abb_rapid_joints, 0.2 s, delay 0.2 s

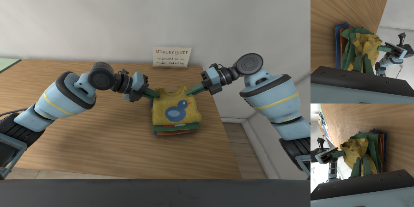R joints 79 40 -33 98 102 -84 34, 525 -147 904, -5 80 -60, 13 -59 -79, 7. L joints 91 34 -58 111 83 -59 69, 504 -1 909, 13 -79 -60, 1 -60 80, 6. Torso joints 338. Base. Head 0 52. Camera 212 0 1232, 62 0 -79, 0 -100 0
T_ROB_R: MoveAbsJ [79.0,39.7,-33.4,98.1,102.1,-84.2,34.0], vmax, fine, tool0;
T_ROB_R: g_MoveTo 7.1;
T_ROB_L: MoveAbsJ [90.6,34.1,-57.6,111.1,83.5,-58.8,69.1], vmax, fine, tool0;
T_ROB_L: g_MoveTo 6.2;
Set_torso [338.3];
Set_base [0.0,0.0,0.0];
Set_head [0.1,51.9];

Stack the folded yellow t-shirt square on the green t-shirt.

T_ROB_R: MoveAbsJ [79.6,39.2,-33.7,96.9,102.2,-84.7,34.1], vmax, fine, tool0;
T_ROB_R: g_MoveTo 6.7;
T_ROB_L: MoveAbsJ [90.6,33.9,-57.5,110.4,83.9,-58.8,68.6], vmax, fine, tool0;
T_ROB_L: g_MoveTo 6.4;
Set_base [0.0,0.1,0.0];
Set_head [0.2,51.9];
